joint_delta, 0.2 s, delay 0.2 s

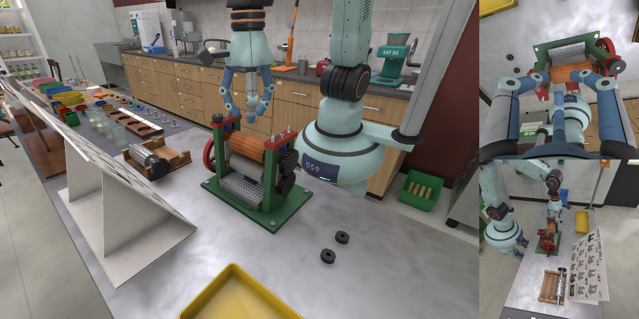R joints 4 2 101 2 68 127, 409 -23 262, -1 2 -100, -66 -75 -1, 39, tips 0 -27 146, 24 14 147, -24 14 147. Torso joints 208. Base. Camera 751 278 424, -61 -59 -52, -69 72 -1

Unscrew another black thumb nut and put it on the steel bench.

R635521483518500722499t500500500i500500500m500500500 B500500500
